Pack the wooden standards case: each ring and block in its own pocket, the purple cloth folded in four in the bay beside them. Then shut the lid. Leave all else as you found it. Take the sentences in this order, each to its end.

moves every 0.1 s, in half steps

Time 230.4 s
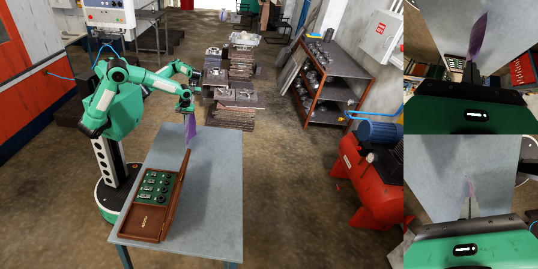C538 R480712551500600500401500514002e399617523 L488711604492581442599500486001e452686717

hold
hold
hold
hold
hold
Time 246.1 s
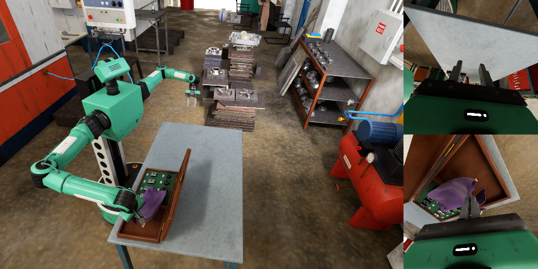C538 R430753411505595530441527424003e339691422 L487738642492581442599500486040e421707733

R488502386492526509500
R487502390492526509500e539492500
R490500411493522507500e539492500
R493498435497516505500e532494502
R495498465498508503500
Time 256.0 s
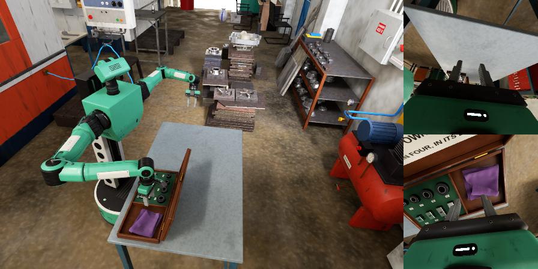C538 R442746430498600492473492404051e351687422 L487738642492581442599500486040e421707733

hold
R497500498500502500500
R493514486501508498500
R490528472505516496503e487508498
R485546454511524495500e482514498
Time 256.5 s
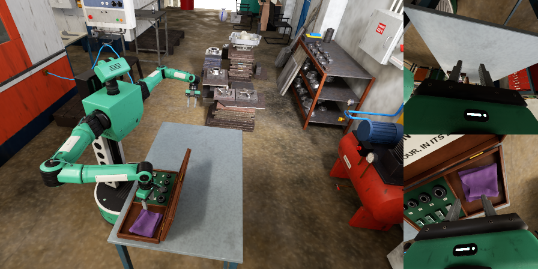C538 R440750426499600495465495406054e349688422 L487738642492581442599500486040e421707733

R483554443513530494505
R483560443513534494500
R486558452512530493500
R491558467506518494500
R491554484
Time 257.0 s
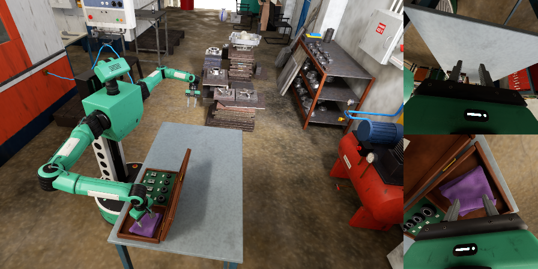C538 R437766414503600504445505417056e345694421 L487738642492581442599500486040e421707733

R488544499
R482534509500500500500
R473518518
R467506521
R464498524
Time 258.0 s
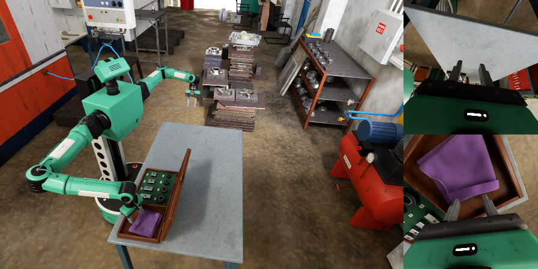C538 R422772424503600504445505417056e330699422 L487738642492581442599500486040e421707733

R471476519
R483458515
R511442509499490502500e513482499
R540434505496480502500e548470493
R564426502496472502500
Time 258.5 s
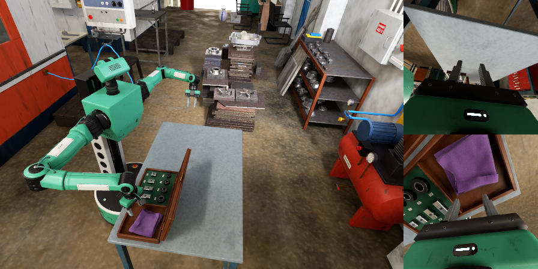C538 R425759426502600503453503412056e330696423 L487738642492581442599500486040e421707733

R571424502495470504500
R562434501496474502500
R545452501496480502500
R522474500497490501500
R507490500498496499500
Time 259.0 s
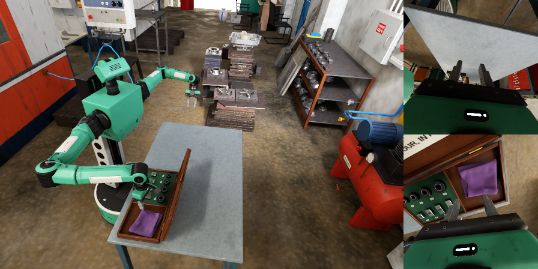C538 R437746426499600500469500405056e344689422 L487738642492581442599500486040e421707733

R498498499
hold
hold
hold
R497520491503504499500
R493544478503508499497
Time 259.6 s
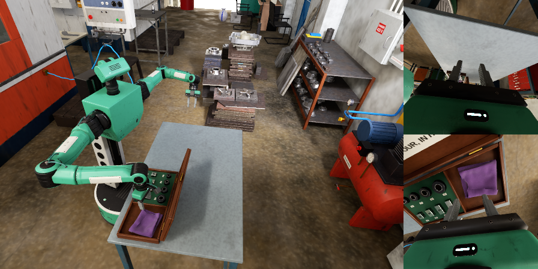C538 R437748426500600501469501405056e344690422 L487738642492581442599500486040e421707733

R489568466504514498500
R490582462505516496500e494518498
R491578467504512498500
R495562479503508499500
R496554492
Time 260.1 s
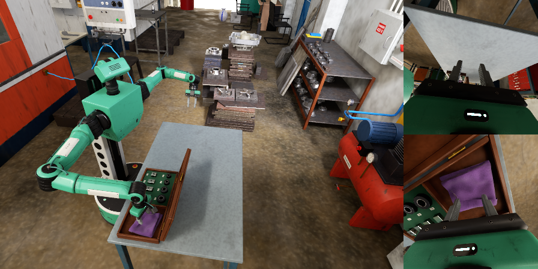C538 R435767418501600504459504409053e343695421 L487738642492581442599500486040e421707733

R496548499
R486532507
R473512511
R467500514
R466498515
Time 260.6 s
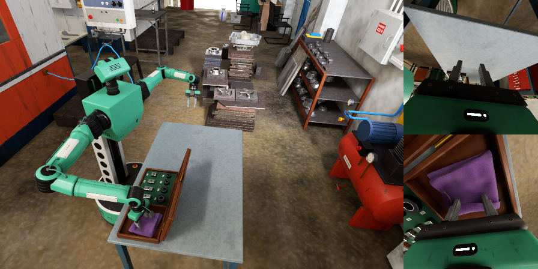C538 R431774419501600504458505409053e340697421 L487738642492581442599500486040e421707733

R466498515
R466498515
R466498515
R466498515
R467496517
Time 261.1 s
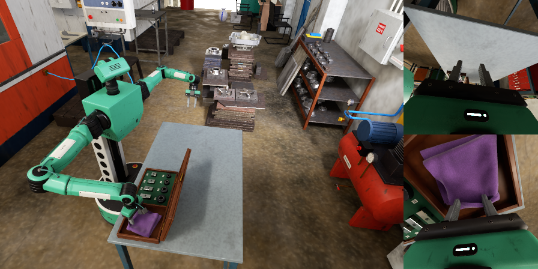C538 R422774423502600504458504409053e330699422 L487738642492581442599500486040e421707733

R468490515
R473472511
R483454508
R501440506498496499500
R518434505497492501500
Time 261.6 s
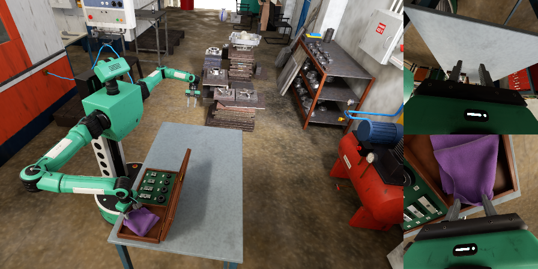C538 R417765426502600504459504409053e324699424 L487738642492581442599500486040e421707733

R541424503496488502500e548468493
R555418501496486502500e563462492
R550426500494488501500
R535448502496492502500
R516472501
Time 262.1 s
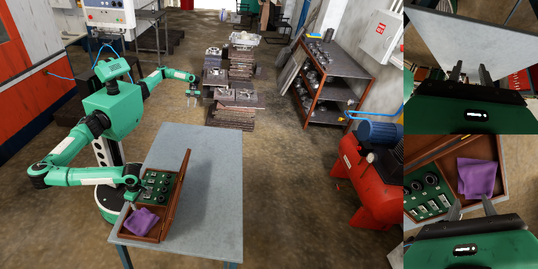C538 R429747426500600500468500405053e336692422 L488738642492581442599500486040e421707733

R504490501500498500500
hold
hold
R513486509498498499503
R532470517499496497506
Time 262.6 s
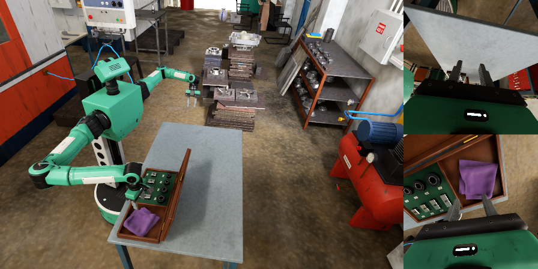C538 R431745426500600500470500405056e338691422 L487738642492581442599500486040e421707733

R553450526499494494500
R564440533499492494503
R571434538499492494500
R574432537497492493504e570458511
R574432537497492493500e572456515
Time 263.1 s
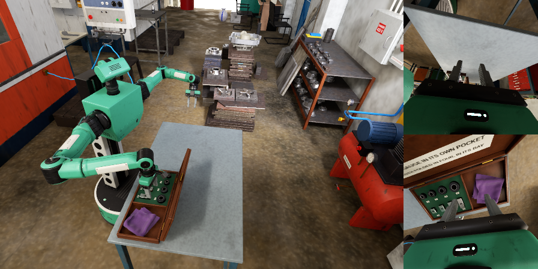C538 R448730435505600499476500403066e353683423 L487738642492581442599500486040e421707733

R574430537497490493504e573460517
R574432537500490493500e570464521
R573434535500492493503
R577438532499492494500
R578446528499492494500
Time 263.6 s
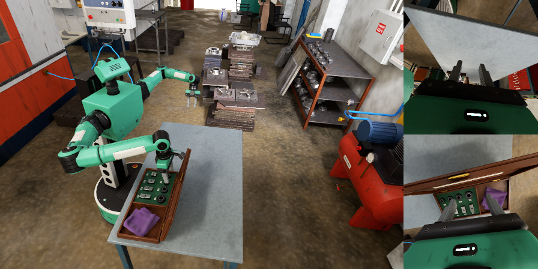C538 R469713444510599498484500401073e373673429 L487738642492581442599500486040e421707733

R569470515
R553490504
R527502496
hold
R497498498
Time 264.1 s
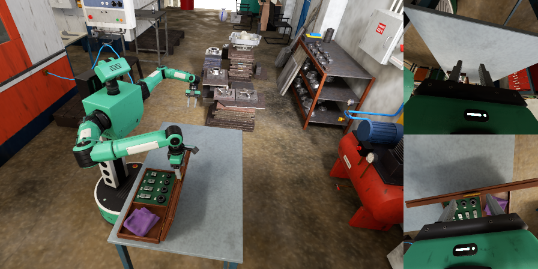C538 R481710446511599499486500401073e383671434 L488738642492581442599500486040e421707733

hold
hold
hold
R497500498
hold
hold
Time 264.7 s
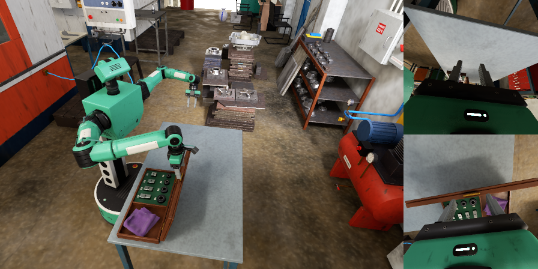C538 R481710445512599498486500401073e383671433 L487738642492581442599500486040e421707733

hold
R498512499
R499526497500500500496
R501536498
R503538499500498500496e504512498
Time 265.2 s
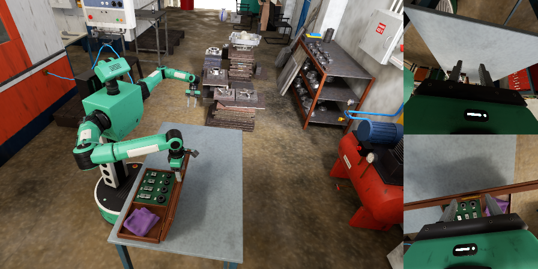C538 R481715445512599498486500401065e383673433 L487738642492581442599500486040e421707733

R501538498e501508498
R501530498
R500516500
R499508502498500499479
hold
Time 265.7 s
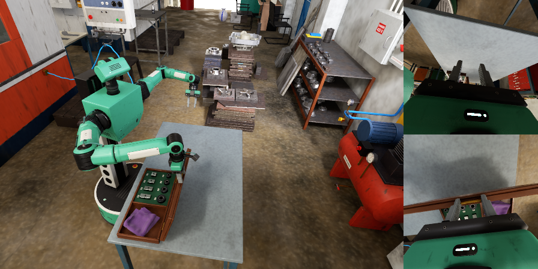C538 R482720445512599498487500401050e383674432 L487738642492581442599500486040e421707733

R497508501500500500500
hold
R494508501500500500492
R476504503499500497500
R452500507499500494500
R427496509500500493500
R414498510500500493500
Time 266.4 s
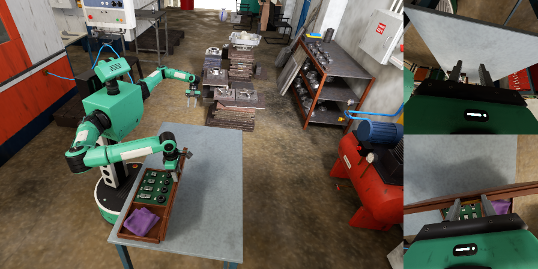C538 R474718446517598498486500401050e374675429 L487738642492581442599500486040e421707733

R411504510498500492500
R411510510499500490500
R411516510498500489500e404526481
R411522510498500492500e408528486
R414528510498500492500e409538489
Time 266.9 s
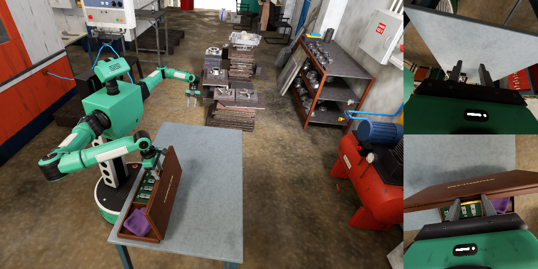C538 R451719449528596496487500401050e349682423 L487738642492581442599500486040e421707733

R417534509498500489500e411542496
R420540509498500489500
R421546507498500492500
R428554507498500492500
R431560506499500490500
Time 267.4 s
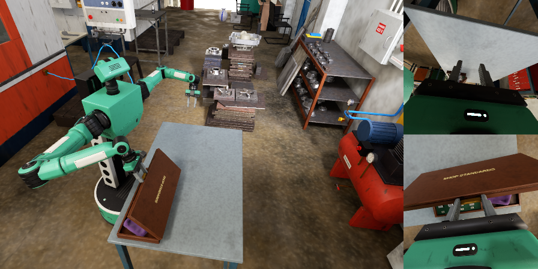C538 R431729452539592495487500401050e324694424 L487738642492581442599500486040e421707733

R436566505499500490500
R443570503498500489500
R450574503498500489500
R455578503499500490500
R462580503499502490500e435532536
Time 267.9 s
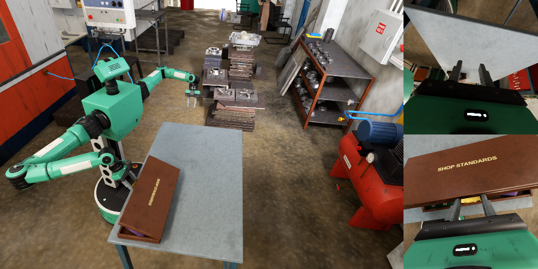C538 R416747454549587494487500401050e301706432 L487738642492581442599500486040e421707733

R467580502498502489500e441526535
R476574500498502492500e458518527
R481564499497502493500
R487548501499502494500
R490538501498502496500
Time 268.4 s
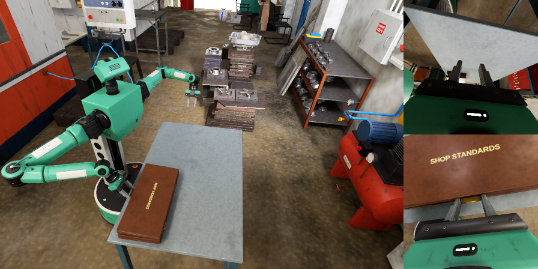C538 R411765455557582493487500401050e290710439 L487738642492581442599500486040e421707733

R491530499499502497500
R491528499499502497500
R493518500
hold
hold
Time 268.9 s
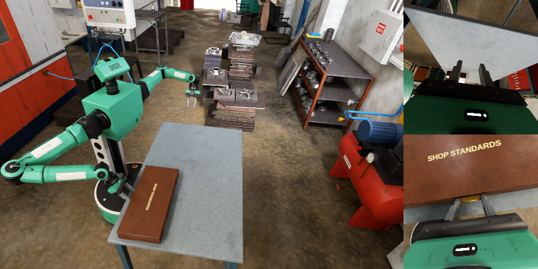C538 R411770455560580492487500401050e288710440 L487738642492581442599500486040e421707733

hold
R496510499501500503516
hold
hold
R497498501
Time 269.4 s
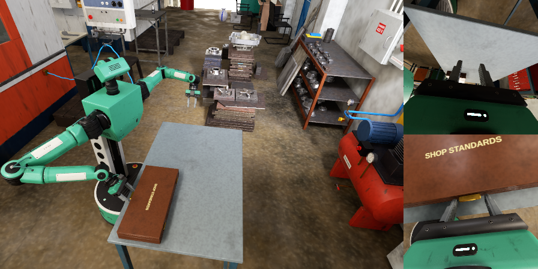C538 R410772455559580492487500401066e289710440 L487738642492581442599500486040e421707733

R497494501501500503500
R494480501502500508500
R496464499502502516504
R503444499503502524500
R516428498504500529511
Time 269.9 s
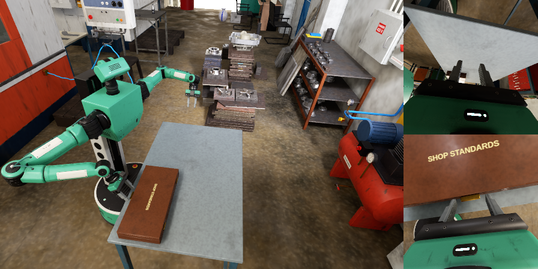C538 R410764454550586493486500401070e293709437 L487738642492581442599500486040e421707733

R537422496505500532500
R555424494504500534508
R562426494504500534500
R559428494503500531504
R547440495503500524500
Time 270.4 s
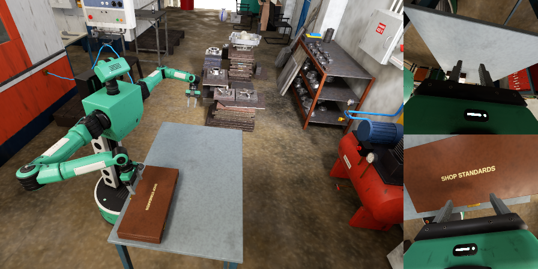C538 R423745453522598497487500401090e324697424 L488738642492581442599500486040e421707733

R533454498503500517500
R517476499501500510500
R506492499
R498500499500500500500
hold
